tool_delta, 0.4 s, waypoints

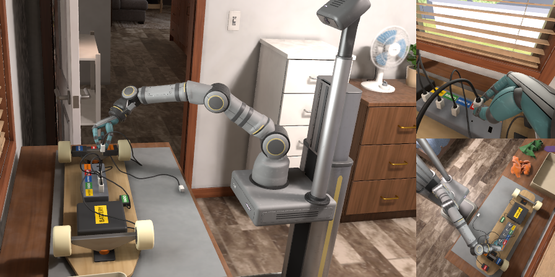R -310 690 1543, 12 80 -59, -97 -4 -24, 4, tips 13 26 105, 14 48 106, 6 38 53. Base. Camera 842, 3 38 92, 100 -8 0

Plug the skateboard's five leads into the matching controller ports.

R483512544504515501496t502519493i503482492 B500500500
